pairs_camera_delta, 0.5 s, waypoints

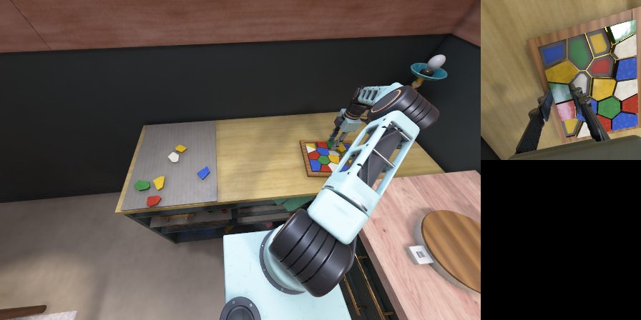R 490 -92 896, 0 58 81, -2 81 -58, 42. Base. Head -6 54. Camera 1540, 0 -58 -81

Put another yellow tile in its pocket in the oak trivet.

position x=-1 y=-7 z=-12 grip=+4 | head pan=-0.1 tilt=-0.2
